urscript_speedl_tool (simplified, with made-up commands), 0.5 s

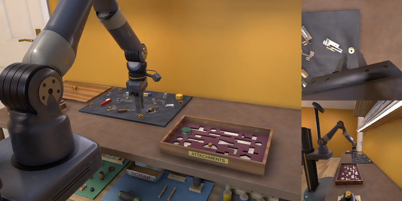R -68 461 1053, 0 100 0, -22 0 -98, 31. Base. Camera 515, -2 38 92, 100 6 0

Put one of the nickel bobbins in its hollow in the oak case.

speedl(in_tool([0.001, -0.001, 0.046, 0.00, 0.00, 0.00]), a=5)
rq_move(184)
set_base([0.000, 0.000, 0.000])
